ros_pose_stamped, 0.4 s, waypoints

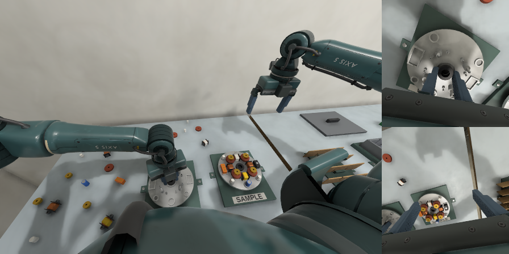R 380 -430 1023, 1 1 -100, -29 -96 -1, 110. L 326 -35 858, 0 0 -100, 4 -100 0, 30. Base. Camera 107 -29 1300, 69 -26 -68, -35 -94 0
right_pose: {position: {x: 0.3800, y: -0.4301, z: 1.0231}, orientation: {x: -0.990, y: 0.144, z: -0.004, w: 0.005}}
right_gripper: {position: 0.1100}
left_pose: {position: {x: 0.3264, y: -0.0351, z: 0.8581}, orientation: {x: 1.000, y: 0.018, z: 0.000, w: 0.002}}
left_gripper: {position: 0.0302}
base: {forward: 0.0000, left: 0.0000, turn_left: 0.000}

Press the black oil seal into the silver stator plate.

right_pose: {position: {x: 0.3799, y: -0.4304, z: 1.0226}, orientation: {x: -0.990, y: 0.144, z: -0.004, w: 0.005}}
left_pose: {position: {x: 0.3264, y: -0.0351, z: 0.8481}, orientation: {x: 1.000, y: 0.018, z: -0.002, w: -0.004}}
left_gripper: {position: 0.0000}
base: {forward: 0.0001, left: 0.0008, turn_left: 0.001}
